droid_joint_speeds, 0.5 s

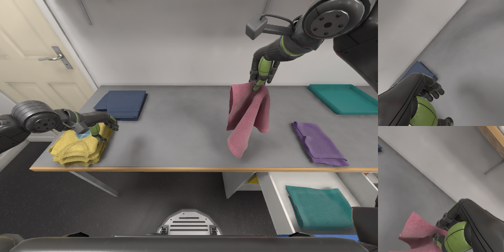R joints 101 50 -64 116 75 -102 59, 455 -203 1143, 3 -4 -100, 100 0 3, 0, tips 16 33 124, 21 48 125, 4 45 124, -13 48 122, -28 49 110. L joints 57 87 -59 122 76 -53 20, 423 332 937, 2 -1 -100, -94 34 -2, 47, tips 15 -16 124, 21 -78 126, 4 -78 125, -13 -78 122, -28 -80 110. Torso joints 388. Base. Head 0 49. Camera 100 1 1354, 66 0 -75, 0 -100 0

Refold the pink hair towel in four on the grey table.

[-0.04, -0.13, -0.12, -0.31, -0.33, 0.14, -0.27, 1.00, 0.000, 0.000, 0.000, 0.000, 0.000, 0.000, 0.000, 0.000, 0.000, 0.000, 0.000, 0.000, 0.000, 0.000, 0.000, 0.00, 0.00, 0.00, 0.00, 0.00, 0.00, 0.00, 0.51, 0.000, 0.000, 0.000, 0.000, 0.000, 0.000, 0.000, 0.000, 0.000, 0.000, 0.000, 0.000, 0.000, 0.000, 0.000, 0.000, 0.000, 0.000, 0.000, 0.00, 0.00]
